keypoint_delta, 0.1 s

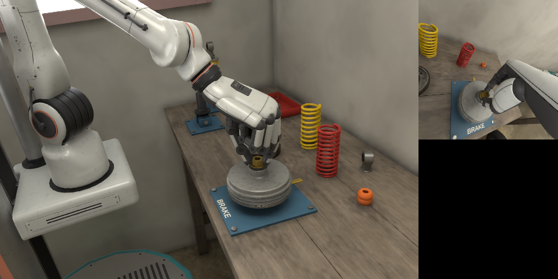R 64 375 619, 4 100 0, 94 -3 -33, 6, tips 20 47 176, 23 85 179, 9 64 89, -14 61 80, -31 59 72. Base. Camera 497, -5 46 89, 99 11 0

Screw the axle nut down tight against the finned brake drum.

R500501503504499496492499496t505515496i502483494m500499500r500500500l501500500 B500500500
